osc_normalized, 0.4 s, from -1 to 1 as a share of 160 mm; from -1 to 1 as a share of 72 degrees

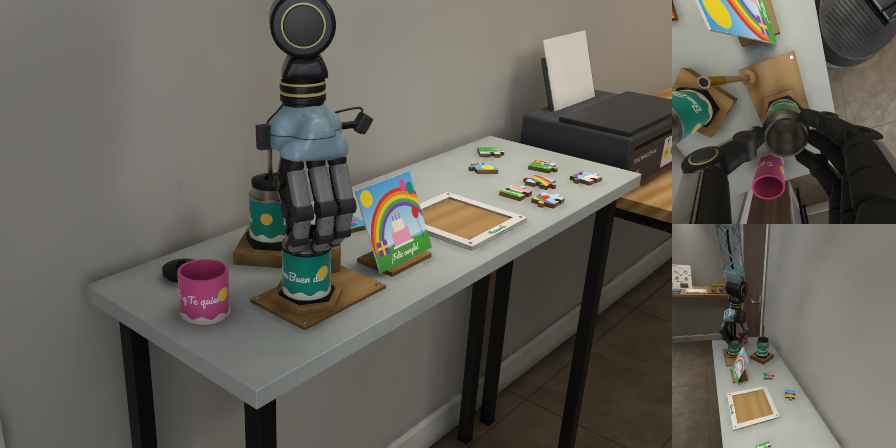R 655 -132 961, -3 4 -100, -56 82 5, 53, tips 0 -36 176, 30 28 177, 0 40 178, -30 28 177. Camera 481 843 1398, 12 -91 -40, -99 -14 2

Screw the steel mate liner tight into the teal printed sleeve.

[-0.017, -0.008, -0.002, -0.002, 0.001, -0.702, 0.50, 0.000, 0.000, 0.000, 0.000, 0.000, 0.000, 0.000, 0.000, 0.000, 0.000, 0.000, 0.000]
